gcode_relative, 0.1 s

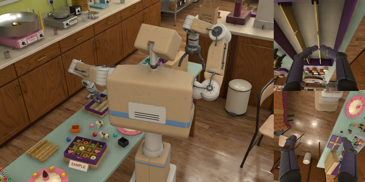R 385 -139 443, 0 0 -100, 0 100 0, 126, tips 0 -74 146, 0 74 147. L 416 533 32, 28 -13 -95, 26 96 -6, 5, tips 0 11 145, 0 -11 146. Base. Camera -1256 -324 1298, 80 26 -54, 30 -95 -3

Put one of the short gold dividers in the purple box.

T2 G91 G1 X0.1 Y0.2 Z7.4 A0.0 B0.0 C0.0 S7.8
T2 M100 (thumb) 0.0 1.1 0.0
